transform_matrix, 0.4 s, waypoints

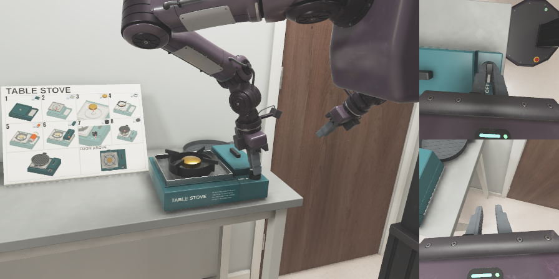R 397 -114 158, 61 20 -77, 32 -95 0, 22. L 334 154 89, 0 -23 -97, -100 2 -1, 11. Base. Camera -448 586 476, 89 -33 -33, -34 -94 4
right matrix: 0.725 0.319 0.610 0.397 0.245 -0.948 0.205 -0.114 0.643 0.001 -0.766 0.158; gripper: 0.022
left matrix: -0.023 -1.000 0.000 0.334 -0.973 0.022 -0.231 0.154 0.231 -0.005 -0.973 0.089; gripper: 0.011
base: 0.000 0.000 0.000

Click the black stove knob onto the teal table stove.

right matrix: 0.725 0.319 0.610 0.397 0.245 -0.948 0.204 -0.114 0.643 0.001 -0.766 0.158
left matrix: -0.023 -1.000 0.001 0.334 -0.974 0.023 -0.224 0.154 0.223 -0.007 -0.975 0.090; gripper: 0.026
